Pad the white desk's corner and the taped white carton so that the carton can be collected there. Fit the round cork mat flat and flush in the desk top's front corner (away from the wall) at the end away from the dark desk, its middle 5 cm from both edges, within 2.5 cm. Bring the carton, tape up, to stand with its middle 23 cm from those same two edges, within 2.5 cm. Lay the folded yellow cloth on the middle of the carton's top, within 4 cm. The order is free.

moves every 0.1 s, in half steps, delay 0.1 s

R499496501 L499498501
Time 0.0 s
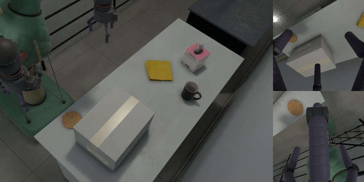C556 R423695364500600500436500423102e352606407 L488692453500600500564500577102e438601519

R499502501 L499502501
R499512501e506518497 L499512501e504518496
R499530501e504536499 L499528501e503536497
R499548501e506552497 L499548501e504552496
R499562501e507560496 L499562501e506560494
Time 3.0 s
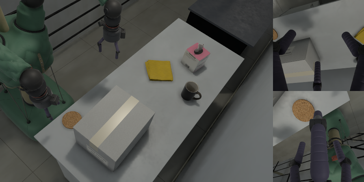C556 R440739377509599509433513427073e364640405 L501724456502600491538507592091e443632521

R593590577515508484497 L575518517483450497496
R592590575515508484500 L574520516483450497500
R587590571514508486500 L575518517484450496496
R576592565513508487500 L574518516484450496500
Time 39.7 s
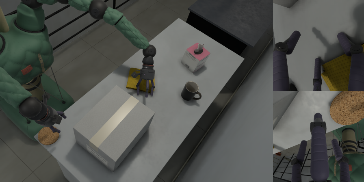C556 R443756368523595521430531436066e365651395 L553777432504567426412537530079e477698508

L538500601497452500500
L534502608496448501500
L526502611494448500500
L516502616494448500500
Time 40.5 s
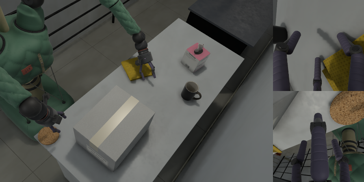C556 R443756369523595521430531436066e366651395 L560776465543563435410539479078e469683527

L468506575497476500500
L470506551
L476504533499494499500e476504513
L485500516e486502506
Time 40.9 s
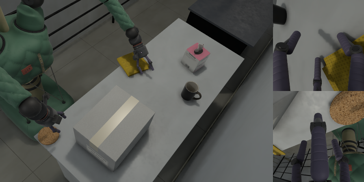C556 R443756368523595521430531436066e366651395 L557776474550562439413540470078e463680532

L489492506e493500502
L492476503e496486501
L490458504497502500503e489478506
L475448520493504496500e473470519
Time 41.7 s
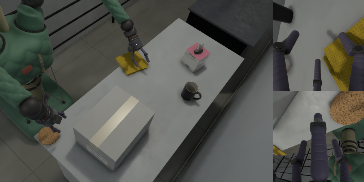C556 R443756369523595521430531436066e366651395 L546768484551554433414541469083e453674539

L394486603477512483503
L393488605476512482500
L391490603477512483500
L398498599477512483500
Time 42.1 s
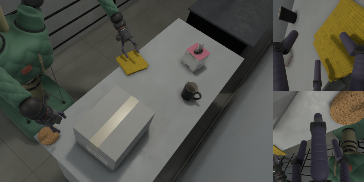C556 R443756368523595521430531436066e366651395 L530767501551541424417545469086e444674548

L408512589480510486500
L427540569484508490500
L450566549490506493500
L468590530
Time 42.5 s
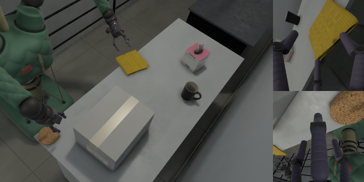C556 R443756369523595521430531436066e366651395 L518771513549531419418548468086e441679555

L482598519
L489586511
L493564507
L496536504
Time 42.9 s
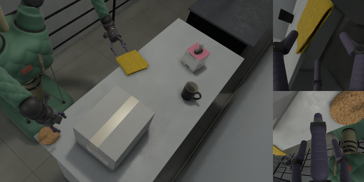C556 R443756369523595521430531436066e366651395 L516786515549529418418548469086e445691558

L497516503
hold
hold
hold
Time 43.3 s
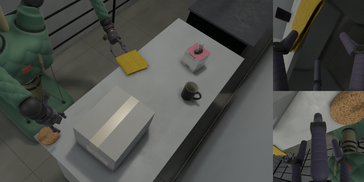C556 R443756369523595521430531436066e366651395 L516788516549529418418548468086e446693559

hold
hold
L499496499
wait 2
L507496487
L515496476e503508483
L526496459500498500500
L532496450
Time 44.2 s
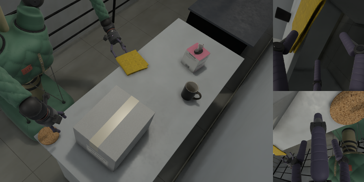C556 R443756369523595521430531436066e366651395 L517788514549529418418548469086e447693557

L532496450
L528494457500498500475
L521486470
L512478481500498500460
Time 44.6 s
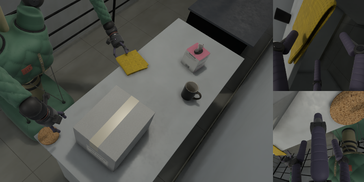C556 R443756369523595521430531436066e366651395 L522788506549529418418548468086e449694553

L506464489499500499460
L500458494500500500460
L499464499500500500467
hold
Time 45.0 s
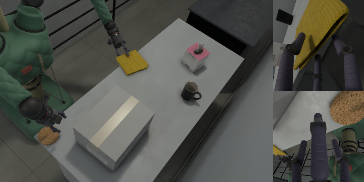C556 R443756369523595521430531436066e366651395 L524783505550529418419548467047e448690552

hold
L497494500500500500460
hold
hold
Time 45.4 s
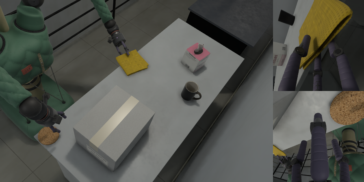C556 R443756369523595521430531436066e366651395 L524782505550529418418548467037e447689552

hold
hold
hold
L499492499
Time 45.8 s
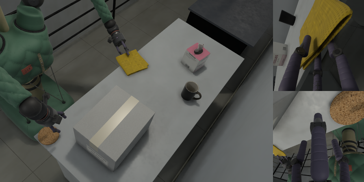C556 R443756369523595521430531436066e366651395 L524781504550529418419548467035e447689552

L499480496
L501458493
L501438490
L503414480501502499500
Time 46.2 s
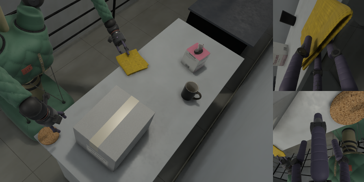C556 R443756369523595521430531436066e366651395 L524778504550529418418547467031e446685552

L502394472500504500500
L498382456500508500500
L494378444500510500500
L489376431500514500500
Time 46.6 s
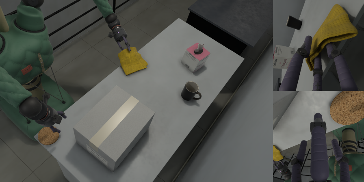C556 R443756369523595521430531436066e366651395 L525763499548530418418548469031e442673549

L488376421501516499500
L485374415501518499500
L483376411501518501500
L483374411501518501500
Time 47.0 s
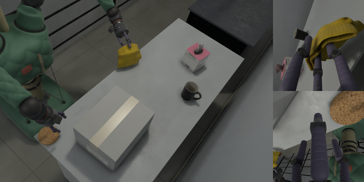C556 R443756369523595521430531436066e366651395 L523744487541531414416548476031e436661545

L483376411501518501500
L482378410501518499500e473452479
L482382407500518500500
L482392401500518500500
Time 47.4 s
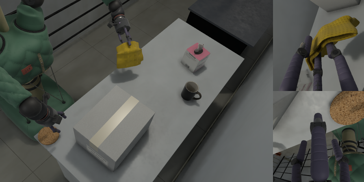C556 R443756368523595521430531436066e366651395 L521726473533532411413548485031e432652542

L482404393501518501500
L481420381501518501500
L483434372501518499500
L481448364500516500500
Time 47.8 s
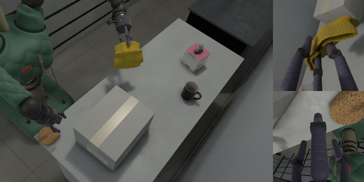C556 R443756368523595521430531436066e366651395 L518712456524533409412547494031e432648538

L483454360500516500500
L483458357500516500500
L483462357500514500500
L481470356500512500500
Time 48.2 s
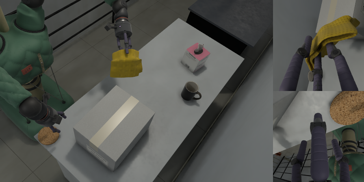C556 R443756368523595521430531436066e366651395 L516705434516534407412547502031e438648530

L482478355500510500500
L482486355
L484492353
L484498353
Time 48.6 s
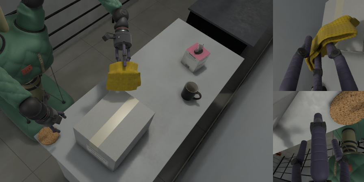C556 R443756368523595521430531436066e366651395 L513702411510534407412547507031e443650518

L484502353
L484504353
L484506356
L485504369
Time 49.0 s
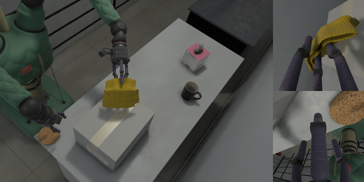C556 R443756368523595521430531436066e365651395 L511702388510534407412547508031e447655503

L487504387
L490502415
L494500444
L497498469
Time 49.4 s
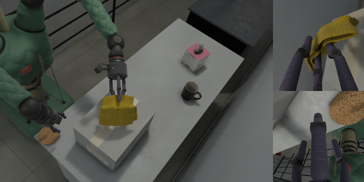C556 R443756368523595521430531436066e365651395 L509703370510534407412547508031e448660492

hold
hold
hold
hold
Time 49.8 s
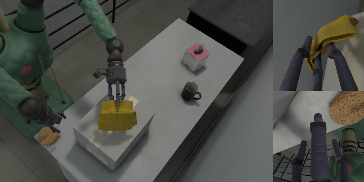C556 R443756368523595521430531436066e365651395 L509703367510534407412547507031e449660490

hold
hold
L500498506
hold
L500498506
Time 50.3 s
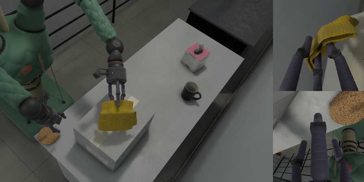C556 R443756368523595521430531436066e365651395 L509703367511534407412547507031e449660491

hold
hold
hold
L499510504
L497526509
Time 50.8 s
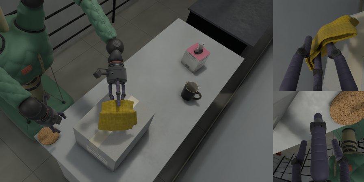C556 R443756368523595521430531436066e365651395 L509704367511534407412547507031e449660491

L497552517503500500500
L496574527506500500500
L492588540510500501500e504530510
L489594554516500501500e503522517
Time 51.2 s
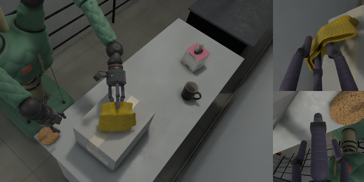C556 R443756368523595521430531436066e365651395 L508714371510536407412547508031e449664492

L488590561520500503500
L488584564523500503500
L489574557520500503500
L489566551514500503500
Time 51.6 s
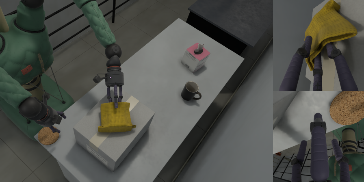C556 R443756368523595521430531436066e365651395 L507728380510546412411544513031e449665496

L491548538510500501500
L492536528507502501515
hold
L497502509
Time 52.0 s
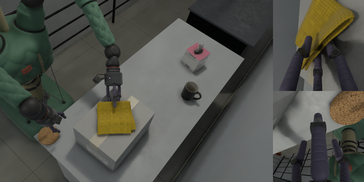C556 R443756368523595521430531436066e366651395 L506735385510550414411543515031e449665498

hold
hold
hold
hold
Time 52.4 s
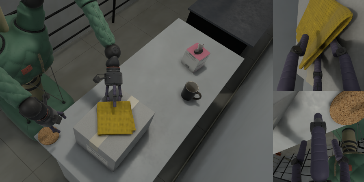C556 R443756368523595521430531436066e366651395 L506735385509550414411543515046e449665498

hold
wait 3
L499494501
hold
hold
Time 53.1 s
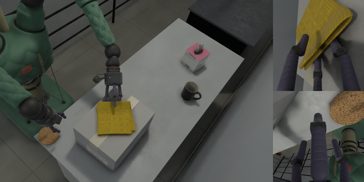C556 R443756368523595521430531436066e366651395 L506735385509550414411543515046e449665498

L497496500
hold
hold
R499496499497498497494 L497496511
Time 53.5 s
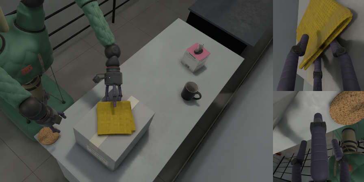C556 R443756368523595521430531436066e365651395 L506735385509550414411543515046e449665498

R500496494494498494488 L496496524500500500503
R500496486491496489500 L494492544
R503496480487494485481 L491488561
R502496475486492480500 L488480578500496506500
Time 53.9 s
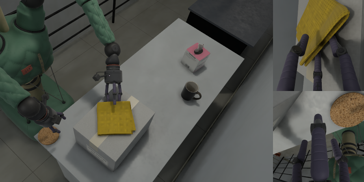C556 R443756366527595518432532433049e364650395 L505734390509550414411543515049e448663501

R504496470483490478492 L491468589499494510504
R505496469483488478500 L497460589497488520500
R504496467481488476494 L507458585493484527503
R504496467481490476500 L521468568491480535500
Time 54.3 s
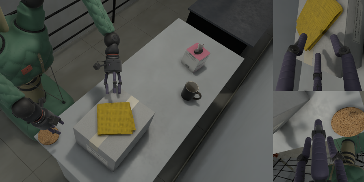C556 R444756362537592511440533427036e361650394 L505729403510549414407536510055e445656511

R504496467481490476493 L533478555488476541503
R504496467480490478500 L540486542486476543500
R504496467480490478493 L546490536486474543503
R504494470481490476500 L546490533485474541500
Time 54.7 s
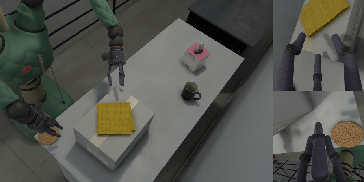C556 R445756356548588504449532420024e358650394 L511727411511546412401515496061e447655515

R504494470481490476493 L549490533485472541504
R502496469483490478500 L547490532484474543500
R504496467483488478493 L549490533484472543503
R504494467481490476500 L549492533484474543500
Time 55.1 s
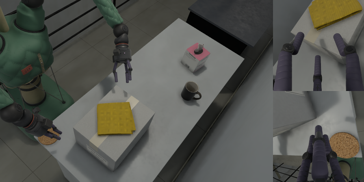C556 R446756351558581499457530415012e355651393 L519725415513541410402491481068e450656517

R502494469480490478496 L549492533485474541503
R502494469478490476500 L549492533485474541500
R502494469480488478494 L547492532486472543503
R504494467481488476500 L544500529486472543500
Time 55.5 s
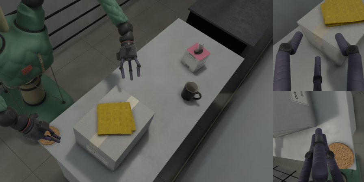C556 R446755346568573495466525409002e353654392 L526725420517538409411467469074e453657519

R505494469481488476500 L541510523486472543503
R512496470481490476500 L533530512485474541500
R522498471481490476500 L527548501485474541503
R538500473481490476500 L520566491485474541500
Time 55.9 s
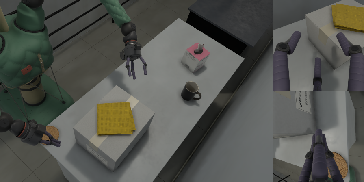C556 R448755342577564492474520405002e351661392 L532728423522536409426445461079e457660519

R551500474481490476500 L518578484486474543503
R559502477481490476500 L514582480486474543500
R563504478481490476500 L514584480486474543503
R566504478480490475500 L512584481486472543500
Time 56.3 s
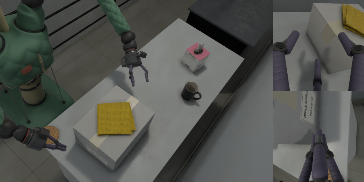C556 R457756337584553491482513403002e355670391 L535741420526535410447427456085e461668515

R566504478481490476500 L512584481486472543500
R565504479481490476500 L512582481485474541500
R562502479483490478500 L511576483485476538500
R549502484486492480500 L508564486489480531500
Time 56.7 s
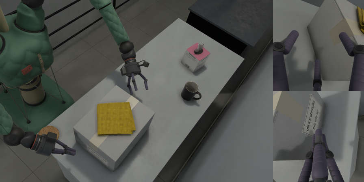C556 R467757334591541492488505401002e361681389 L537755417531535411472415457085e464677511

R537500488488494486500 L507546490492484523500
L503526494
R508496497
L499500501500498503500
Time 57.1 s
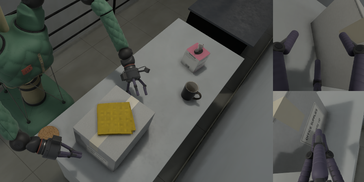C556 R472758332593535492491501400002e364686388 L539761415533535412483411458085e466681509

hold
hold
hold
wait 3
R500496503
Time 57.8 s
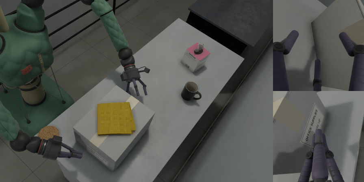C556 R472758332593535492491501400002e364687388 L538761415533535413484411458085e466681509

hold
hold
R511496506 L498498487
R526496511 L497498472
R545496516 L498496451
